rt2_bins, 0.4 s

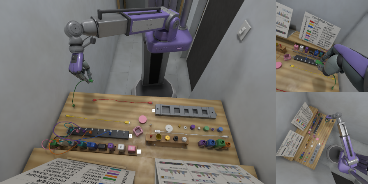R 503 -491 360, 11 26 -96, 93 -37 1, 0, tips 16 42 121, 16 65 123, 7 33 70, -8 29 64, -17 31 56. Base. Camera 961 -273 891, -55 4 -83, 9 100 -2

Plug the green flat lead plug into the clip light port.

0 138 189 79 128 128 135 255 129 131 126 129 125 126 128 128 128 128 128 128 128 128 128 128 128 128
